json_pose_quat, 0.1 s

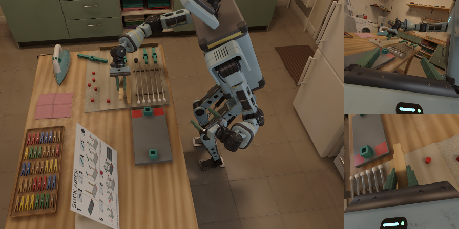R 609 78 81, -1 70 -71, 99 -9 -11, 26. L 214 422 186, 56 -83 -1, -83 -56 0, 110. Base. Camera 509 1421 1384, -10 -65 -76, -99 13 2
{"right": {"position": [0.609, 0.078, 0.081], "rotation": [0.291, -0.697, -0.608, -0.247], "gripper": 0.026}, "left": {"position": [0.214, 0.422, 0.186], "rotation": [0.331, 0.626, -0.334, 0.623], "gripper": 0.110}, "base": [0.000, 0.000, 0.000]}

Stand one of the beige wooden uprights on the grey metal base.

{"right": {"position": [0.582, 0.093, 0.100], "rotation": [0.320, -0.773, -0.509, -0.204], "gripper": 0.000}, "left": {"position": [0.214, 0.422, 0.185]}}
